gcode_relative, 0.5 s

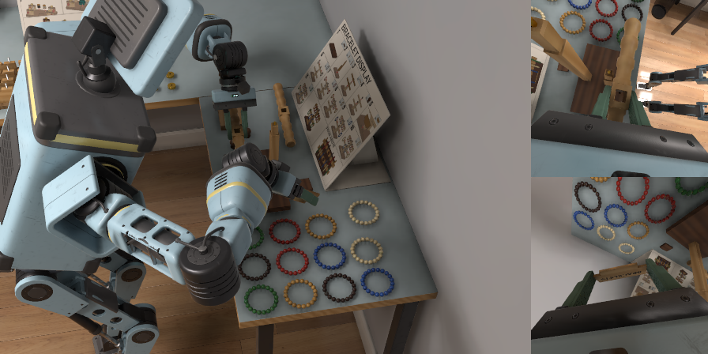R 493 -244 236, 63 7 -77, -51 79 -34, 89. L 433 65 162, -7 -54 -84, -99 12 0, 30. Base. Camera 92 -1253 1481, 21 64 -74, 96 -29 1

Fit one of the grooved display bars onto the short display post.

T1 G91 G1 X0.0 Y0.0 Z0.0 A0.0 B0.0 C0.0 S80.2
T2 G91 G1 X16.7 Y-39.0 Z-1.6 A0.0 B0.0 C0.0 S18.0
